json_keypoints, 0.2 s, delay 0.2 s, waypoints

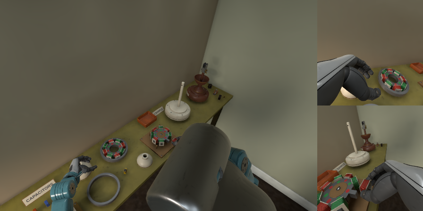R 391 -409 846, 78 -3 -63, -4 -100 0, 25, tips 17 26 124, 22 67 125, 5 67 125. L 577 46 904, -1 -76 -65, -100 -1 3, 40, tips 15 -19 124, 21 -74 125, 4 -74 125. Base. Camera 50 219 1733, 47 -59 -65, -73 -68 8
{"right": {"points": [298.0, -405.4, 921.8, 391.9, -386.1, 846.1, 390.2, -431.5, 846.0], "thumb": [16.8, 26.4, 124.4], "index": [21.8, 66.7, 125.2], "middle": [4.5, 67.0, 125.1]}, "left": {"points": [578.6, 137.7, 981.8, 546.8, 45.9, 905.2, 607.1, 46.2, 903.5], "thumb": [15.1, -18.8, 124.1], "index": [21.0, -74.3, 125.0], "middle": [4.4, -74.1, 125.0]}, "base": [0.0, 0.0, 0.000]}

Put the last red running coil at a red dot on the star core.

{"right": {"points": [302.8, -397.2, 921.7, 396.4, -384.5, 846.1, 395.4, -415.4, 846.0], "thumb": [19.2, 48.8, 117.9], "index": [20.8, 50.9, 120.3], "middle": [3.9, 60.0, 122.0]}, "left": {"points": [579.2, 137.8, 981.2, 546.3, 45.6, 905.3, 607.2, 46.1, 902.8], "thumb": [15.0, -19.0, 124.1], "index": [21.0, -74.1, 124.9], "middle": [4.5, -73.7, 124.9]}, "base": [-0.1, -0.5, 0.000]}
